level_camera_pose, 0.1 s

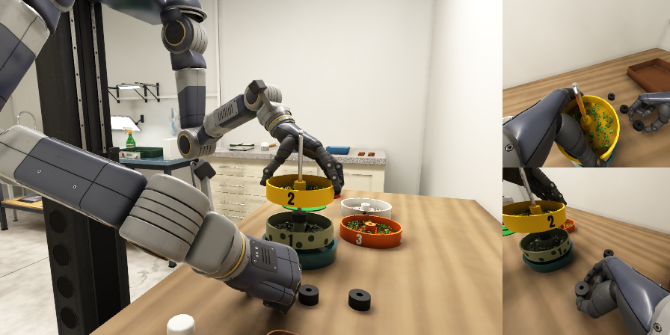R 20 254 426, -5 81 59, 100 0 8, 18, tips 15 24 124, 15 70 125, 6 43 73, -9 40 65, -21 39 58. L 91 130 571, -18 88 -43, -93 0 38, 96, tips 15 23 117, 21 -118 118, 3 -117 120, -13 -114 118, -28 -105 101. Base. Camera 268, 0 16 99, 100 1 0
R505563357495581559600500508018t500500500i500500500m500500500r500500500l500500500 L523533393482588457407500538096t500500500i500500500m500500500r500500500l500500500 B500500500

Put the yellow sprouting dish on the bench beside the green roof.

R505563357495581559600500508027t500493501i499505501m500500502r500500502l500500502 L523522393482588457407500538096t498496501i499512505m500507502r501504501
